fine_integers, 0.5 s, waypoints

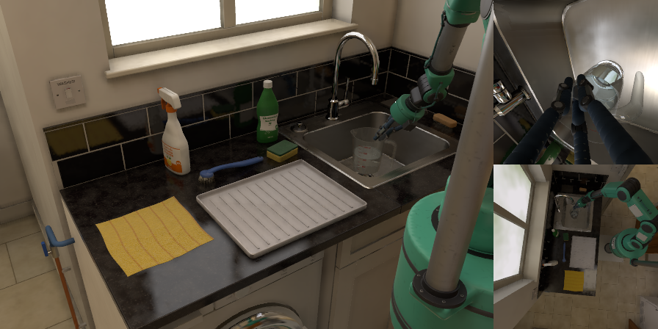R 695 -429 156, 57 8 -82, -67 -53 -52, 11. Camera -350 802 953, 73 -45 -51, -53 -85 -1
69451,-42907,15601,-23735,12803,-6824,1075

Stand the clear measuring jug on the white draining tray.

68719,-42568,17465,-23656,12707,-6662,0
